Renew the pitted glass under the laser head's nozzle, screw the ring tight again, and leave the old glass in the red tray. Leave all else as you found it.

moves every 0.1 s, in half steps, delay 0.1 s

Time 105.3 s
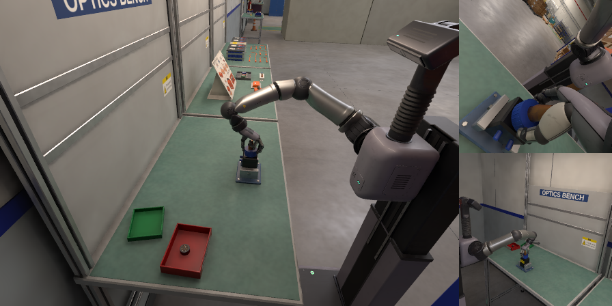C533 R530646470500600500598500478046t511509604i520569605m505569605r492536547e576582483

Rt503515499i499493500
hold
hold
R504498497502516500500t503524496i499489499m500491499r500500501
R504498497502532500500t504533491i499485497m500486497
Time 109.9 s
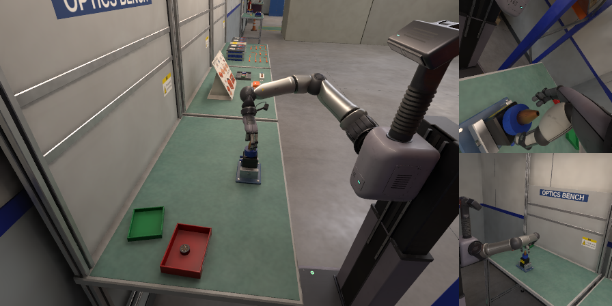C533 R530636470497600501511501401064t511501604i520577606m505577605r492535549e598584505

R539416488512496551500r500499504
R541434488511496545500t501495499i500504499r500499504e576526535
R531462489509498531500i500503499e551532526
R519482491505498517500e529530518
R509496495
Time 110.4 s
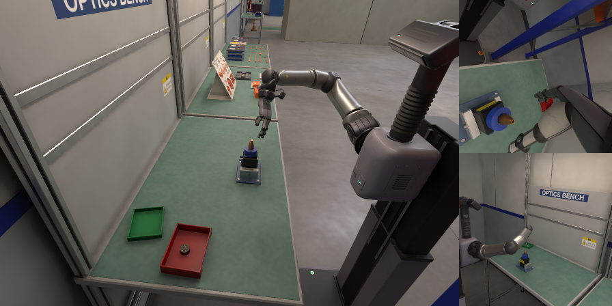C533 R537619468465593508511512401080t513489603i520588605m505590605r492534555e614586512

R506500497
R504500497500500500500
hold
hold
hold
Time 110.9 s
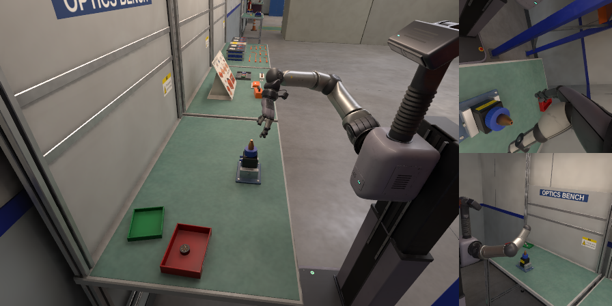C533 R538618468462592508511514402080t513489603i520589604m505590605r492534555e616588513

hold
hold
hold
hold
hold
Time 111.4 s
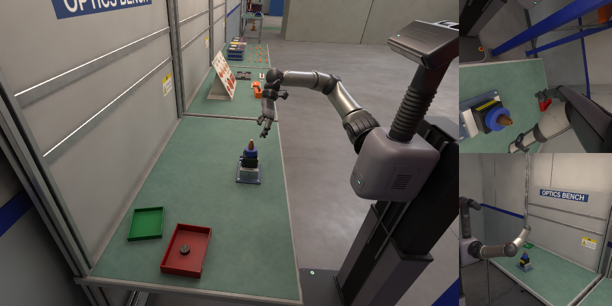C533 R538618468462592508511513402080t513489603i520589604m505590605r492534555e616588513

hold
hold
hold
hold
hold
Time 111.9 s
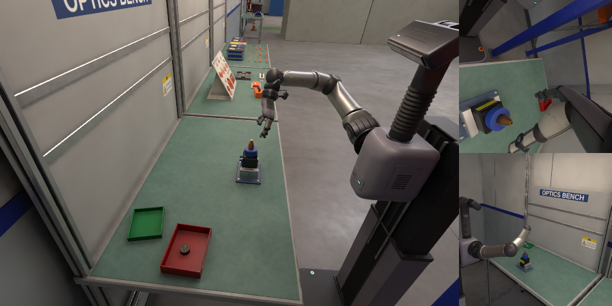C533 R538618468462592508511513402080t513489603i520589604m505590605r492534555e616588513

done
